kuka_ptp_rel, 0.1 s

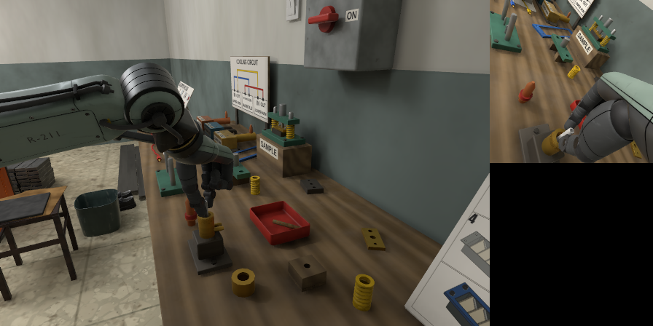R joints -19 3 94 28 -69 -46, 502 262 121, 1 4 -100, 46 89 4, 1, tips 19 42 149, 22 71 150, 8 54 78, -14 51 69. Torso joints 827. Camera 562 -252 396, 4 93 -35, 100 -5 -3

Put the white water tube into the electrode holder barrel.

PTP_REL {A1 0.04, A2 -0.03, A3 0.10, A4 0.01, A5 -0.09, A6 0.00}
GRIP(11.4)
SET_thumb({thumb_x 0.0, thumb_y -3.9, thumb_z 0.0})
SET_index({index_x -1.0, index_y 3.5, index_z 0.0})
SET_middle({middle_x 0.0, middle_y 0.9, middle_z 2.8})
SET_ring({ring_x 0.0, ring_y -0.5, ring_z 3.0})
